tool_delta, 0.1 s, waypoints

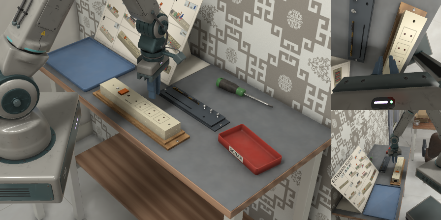R -44 870 1241, 0 100 0, -45 -1 -89, 16. Base. Camera 951, -1 60 80, 100 1 0

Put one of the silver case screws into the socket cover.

R544473500500500454500 B500500500
